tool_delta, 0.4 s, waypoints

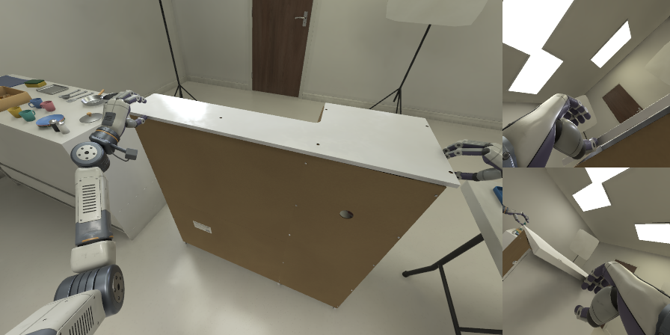R 533 364 426, -49 64 60, -40 -77 50, 33, tips 15 21 125, 20 66 125, 4 72 125, -13 73 122, -28 75 110. L -355 298 629, 21 31 93, -7 95 -30, 36, tips 15 -21 125, 21 -72 125, 4 -72 125, -12 -73 122, -27 -75 109. Base. Head 1 41. Camera 566, 0 66 75, 100 0 0

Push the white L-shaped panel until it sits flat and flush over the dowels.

R508508513501500499508t500500499i503517502r500500500l500500500 L499501502500500500499t501500500i500500500m500500500r500500500l500500500 B500500500
